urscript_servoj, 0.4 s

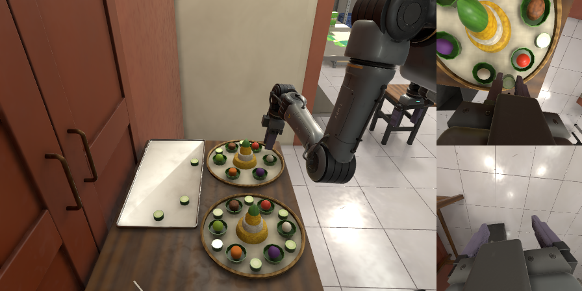R joints 0 0 16 100 -1 -100 -14, 418 -349 851, 0 0 -100, 0 -100 0, 94. L joints -9 11 -4 109 6 -98 76, 385 302 856, 4 15 -99, 97 -25 0, 29. Torso joints 525. Base. Camera -469 709 1462, 81 -20 -55, -24 -97 0
servoj([-0.0007, -0.0050, 0.2731, 1.7454, -0.0261, -1.7435, -0.2472]) # right
rq_move(0) # right
servoj([-0.1595, 0.1856, -0.0776, 1.9097, 0.1069, -1.7118, 1.3189]) # left
rq_move(178) # left
set_torso([0.525])
set_base([0.000, 0.000, 0.0000])

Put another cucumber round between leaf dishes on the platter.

servoj([-0.0011, -0.0049, 0.2727, 1.7447, -0.0261, -1.7423, -0.2470]) # right
servoj([-0.1632, 0.1823, -0.0819, 1.8980, 0.1118, -1.6986, 1.3179]) # left
rq_move(183) # left
set_base([0.000, 0.000, -0.0002])
